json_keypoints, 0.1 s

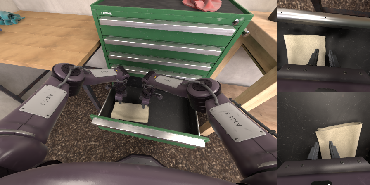R 558 12 415, -3 14 -99, -99 9 4, 30. L 576 191 416, -3 10 -99, 100 -9 -4, 30. Base. Head 6 52. Camera 131 8 1108, 61 6 -79, 10 -100 0
{"right": {"points": [561.9, -4.1, 533.5, 583.1, 10.0, 413.6, 533.1, 14.6, 415.8]}, "left": {"points": [579.7, 178.6, 535.2, 601.2, 188.8, 415.0, 551.4, 193.1, 416.8]}, "base": [0.0, 0.0, 0.000], "head": [0.098, 0.900]}

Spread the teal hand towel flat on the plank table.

{"right": {"points": [567.1, -3.7, 532.6, 596.7, 9.0, 414.3, 546.7, 13.6, 413.0]}, "left": {"points": [583.8, 178.2, 534.0, 613.6, 188.2, 415.5, 563.7, 192.5, 413.9]}, "head": [0.100, 0.900]}
